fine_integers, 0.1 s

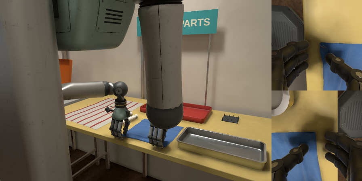R 433 -54 826, 0 0 -100, -100 -1 0, 30, tips 0 -25 145, 23 23 147, 0 23 147, -23 23 146. L 403 148 826, 0 0 -100, 100 0 0, 30, tips 0 25 145, 23 -23 147, 0 -23 146, -23 -23 147. Base. Camera -307 -439 1281, 80 56 -24, 57 -82 -2
43289,-5406,82638,-22272,22140,-87,2983,0,-2452,14501,2303,2268,14661,0,2302,14654,-2303,2252,14633,40306,14823,82598,22224,22194,-9,2987,0,2467,14493,2303,-2293,14655,0,-2290,14649,-2303,-2263,14690,0,0,0

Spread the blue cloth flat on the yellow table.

41733,-5418,82565,-22272,22148,-76,3009,0,-2533,14533,2303,2281,14655,0,2282,14666,-2303,2197,14644,39326,14840,82520,22238,22193,-13,3094,0,2500,14464,2303,-2306,14649,0,-2364,14620,-2303,-2301,14699,-12,-4,0
